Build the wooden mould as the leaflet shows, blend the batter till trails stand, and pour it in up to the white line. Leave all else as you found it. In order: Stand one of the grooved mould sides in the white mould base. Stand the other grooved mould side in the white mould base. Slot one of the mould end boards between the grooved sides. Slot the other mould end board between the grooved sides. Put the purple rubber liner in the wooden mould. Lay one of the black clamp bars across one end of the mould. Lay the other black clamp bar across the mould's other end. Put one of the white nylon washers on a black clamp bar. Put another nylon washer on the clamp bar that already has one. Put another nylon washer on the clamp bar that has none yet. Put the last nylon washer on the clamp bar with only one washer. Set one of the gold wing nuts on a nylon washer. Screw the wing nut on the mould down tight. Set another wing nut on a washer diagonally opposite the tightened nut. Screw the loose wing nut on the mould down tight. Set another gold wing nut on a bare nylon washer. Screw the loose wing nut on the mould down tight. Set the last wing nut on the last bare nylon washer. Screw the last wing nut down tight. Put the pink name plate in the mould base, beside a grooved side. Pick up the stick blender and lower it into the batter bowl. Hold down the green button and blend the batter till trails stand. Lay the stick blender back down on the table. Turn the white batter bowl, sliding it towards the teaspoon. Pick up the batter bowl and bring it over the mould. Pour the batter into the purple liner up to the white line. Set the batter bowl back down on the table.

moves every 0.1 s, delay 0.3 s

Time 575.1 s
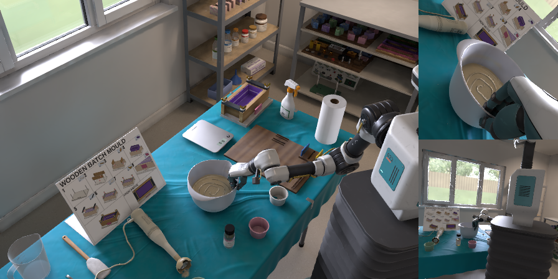C542 R527829541493600502405493532000t515538624i522550625m504551625r487555621l473558609e632792545

R498499523500484501500
R496499523501484500500
R495499523501484500500
R493499523500484501500
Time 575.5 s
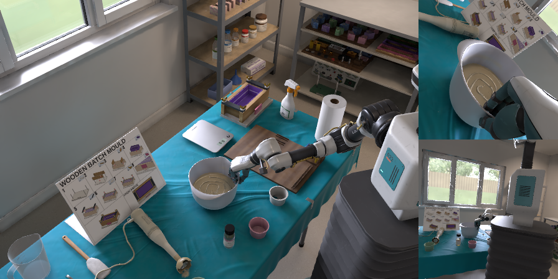C542 R529829550493600500401493510000t515538624i520551625m504551625r487555621l473558609e635782564

R492499523500483501500l499497499
R491499523500483501500
R489499522500484501500
R488499522500484501500
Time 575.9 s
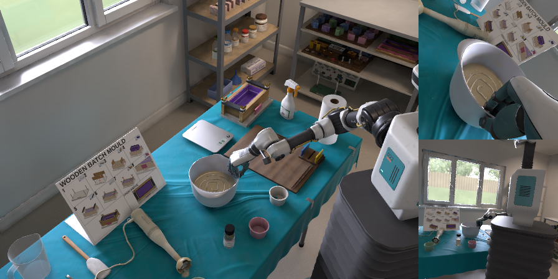C542 R529830558494600499401494488000t515538624i520551625m504551625r487555621l473557609e633768578

R486499522501484501500t505537480i499481491m501492495r501498499l500498500
R484499521501484501500
R483498520500484501500
R483498519500484501500
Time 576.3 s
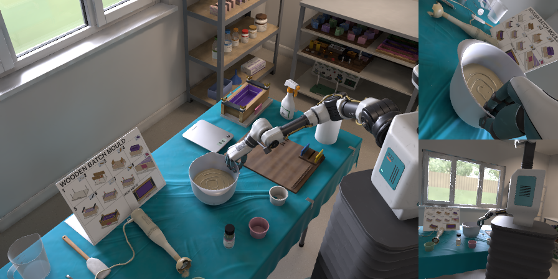C542 R528830567494600497406494466000t515538624i520550625m504550625r487554620l473557609e628758585

R482499517500484501500
R482498514499484501500
R482498512499485501500
R483499509499488501500
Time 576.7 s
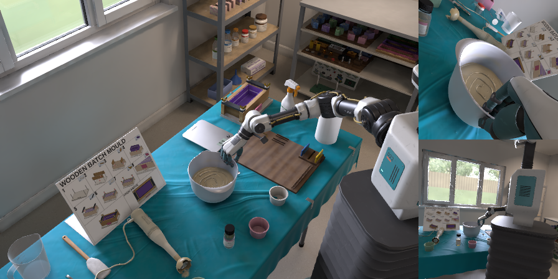C542 R524829575495600497415494447000t516537625i521549625m504550624r488554620l474557609e620756584

R486499505500490501500
R489498501500493501500
R492499498499496501500
R494499497
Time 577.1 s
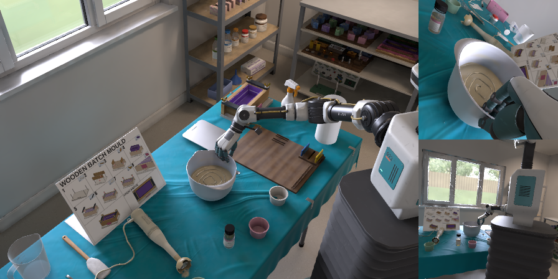C542 R519829582496600495428494431000t516537625i521549625m504549624r488554620l474557610e608761578

hold
hold
hold
Rl499496499
